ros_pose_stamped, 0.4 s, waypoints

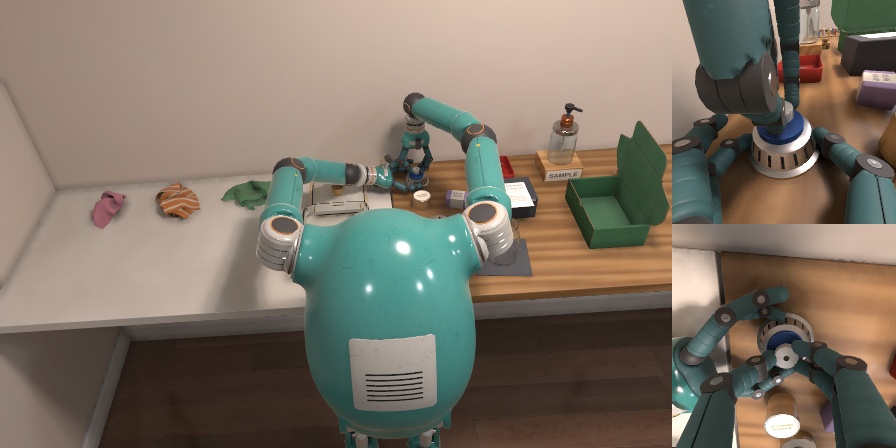R 648 -135 54, -1 -1 -100, 13 -99 1, 15, tips 0 -16 145, 12 16 146, -12 16 146. L 645 -131 19, 24 -92 -31, -97 -21 -14, 78, tips 0 40 146, 12 -69 147, -12 -41 147. Base. Camera -953 37 1216, 76 5 -65, 0 -100 -8
right_pose: {position: {x: 0.6481, y: -0.1353, z: 0.0544}, orientation: {x: 0.998, y: 0.065, z: -0.006, w: 0.003}}
right_gripper: {position: 0.0146}
right_thumb: {thumb_x: 0.0000, thumb_y: -0.0155, thumb_z: 0.1452}
right_index: {index_x: 0.0115, index_y: 0.0159, index_z: 0.1460}
right_middle: {middle_x: -0.0115, middle_y: 0.0164, middle_z: 0.1465}
left_pose: {position: {x: 0.6447, y: -0.1311, z: 0.0187}, orientation: {x: 0.603, y: -0.540, z: 0.490, w: 0.323}}
left_gripper: {position: 0.0781}
left_thumb: {thumb_x: 0.0000, thumb_y: 0.0403, thumb_z: 0.1460}
left_index: {index_x: 0.0115, index_y: -0.0691, index_z: 0.1468}
left_middle: {middle_x: -0.0115, middle_y: -0.0408, middle_z: 0.1474}
base: {forward: 0.0000, left: 0.0000, turn_left: 0.000}

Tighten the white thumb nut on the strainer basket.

right_pose: {position: {x: 0.6492, y: -0.1364, z: 0.0544}, orientation: {x: 1.000, y: 0.012, z: -0.007, w: 0.003}}
right_gripper: {position: 0.0004}
right_thumb: {thumb_x: 0.0000, thumb_y: 0.0144, thumb_z: 0.1282}
right_index: {index_x: 0.0115, index_y: -0.0072, index_z: 0.1357}
right_middle: {middle_x: -0.0115, middle_y: -0.0071, middle_z: 0.1360}
left_pose: {position: {x: 0.6431, y: -0.1305, z: 0.0118}, orientation: {x: 0.605, y: -0.543, z: 0.487, w: 0.320}}
left_gripper: {position: 0.0633}
left_thumb: {thumb_x: 0.0000, thumb_y: 0.0311, thumb_z: 0.1451}
left_index: {index_x: 0.0115, index_y: -0.0690, index_z: 0.1469}
left_middle: {middle_x: -0.0115, middle_y: -0.0200, middle_z: 0.1443}
base: {forward: 0.0001, left: 0.0000, turn_left: 0.000}
